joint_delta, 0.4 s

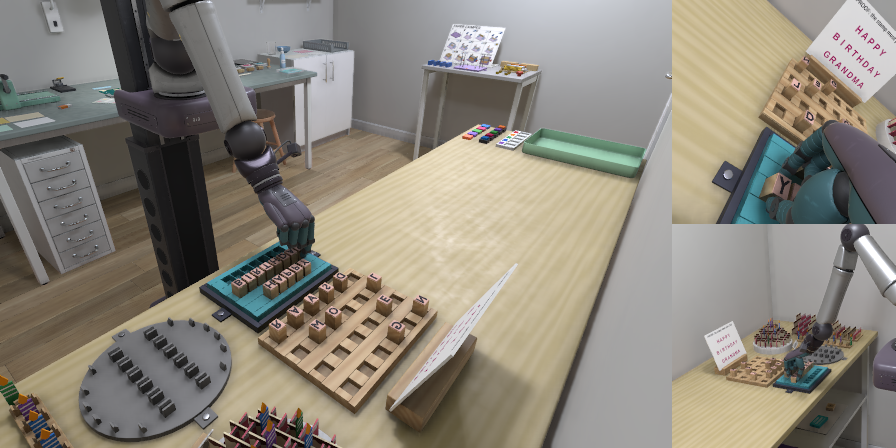R joints 29 54 17 113 -1 -22 -22, 532 -71 41, 2 0 -100, 100 1 2, 6, tips 15 32 124, 16 61 125, 7 45 63, -10 42 56, -22 41 51. Torso joints 752. Camera 1024 -537 503, -55 66 -51, 76 65 2

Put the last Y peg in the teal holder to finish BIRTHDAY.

R500495500502501505501501t500498500i500502500r500501500l501499501 T499
